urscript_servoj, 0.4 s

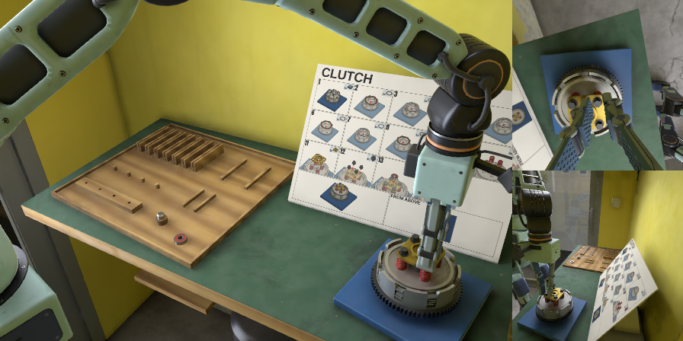R joints 33 51 -7 70 6 60 -142, 526 -370 130, 0 0 -100, -98 -21 0, 18. Torso joints 401. Base. Camera 8 -545 610, 59 60 -54, 69 -72 -6
servoj([0.5685, 0.8862, -0.1254, 1.2188, 0.1079, 1.0446, -2.4858])
rq_move(221)
set_torso([0.401])
set_base([0.000, 0.000, 0.0000])

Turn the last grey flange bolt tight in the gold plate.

servoj([0.5685, 0.8860, -0.1259, 1.2193, 0.1089, 1.0441, -2.4847])
rq_move(244)
set_base([0.000, 0.000, -0.0004])
